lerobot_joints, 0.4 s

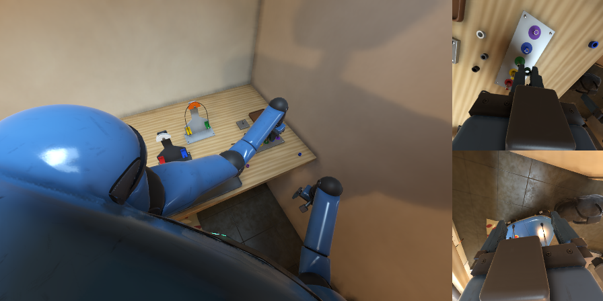R joints -9 8 98 0 -103 19, 490 -148 772, 5 1 -100, -17 -99 -2, 94. L joints -7 41 64 1 -98 -8, 689 132 873, 13 -4 -99, -28 -96 0, 15. Torso joints 629. Camera 92 39 1545, 49 30 -82, 53 -85 0
{"right_j1.pos": -9.4, "right_j2.pos": 8.1, "right_j3.pos": 98.5, "right_j4.pos": -0.1, "right_j5.pos": -103.5, "right_j6.pos": 19.2, "right_grip.pos": 100, "left_j1.pos": -7.4, "left_j2.pos": 41.4, "left_j3.pos": 64.1, "left_j4.pos": 1.4, "left_j5.pos": -97.6, "left_j6.pos": -8.4, "left_grip.pos": 16, "t1.pos": 629.5}

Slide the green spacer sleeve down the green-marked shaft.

{"right_j1.pos": -9.5, "right_j2.pos": 8.2, "right_j3.pos": 98.5, "right_j4.pos": -0.2, "right_j5.pos": -103.5, "right_j6.pos": 19.2, "right_grip.pos": 100, "left_j1.pos": -5.6, "left_j2.pos": 42.2, "left_j3.pos": 62.1, "left_j4.pos": 1.4, "left_j5.pos": -96.2, "left_j6.pos": -10.2, "left_grip.pos": 0, "t1.pos": 629.5}
